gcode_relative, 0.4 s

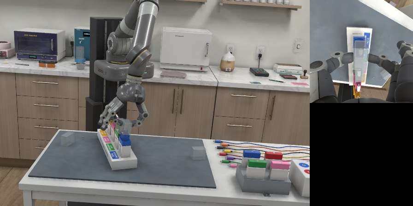R 605 -241 177, 2 -16 -99, -23 -96 16, 27, tips 0 -28 157, 30 95 176, 0 22 160, -30 94 176. Base. Camera 1775 -869 697, -80 52 -30, 53 85 6

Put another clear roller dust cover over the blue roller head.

G91 G1 X0.7 Y-3.5 Z-13.1 A6.6 B1.5 C0.1 S12.1
